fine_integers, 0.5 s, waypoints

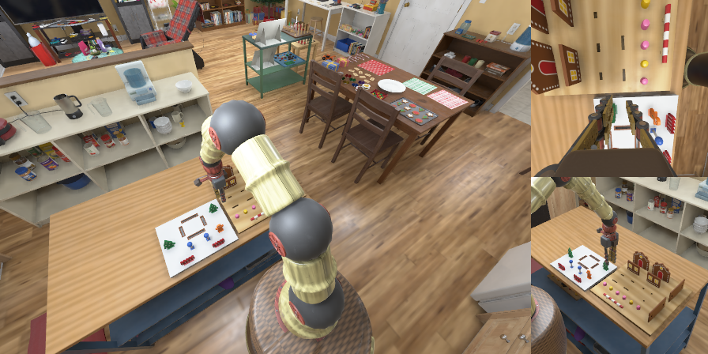R 614 -2 995, 0 1 -100, -100 6 1, 26. Base. Camera 41 147 1846, 50 -37 -78, -58 -81 0
61390,-180,99495,-21463,22894,167,2618,0,0,0

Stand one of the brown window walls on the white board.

72585,-9237,98261,-21467,22883,38,2620,-13,-17,-2
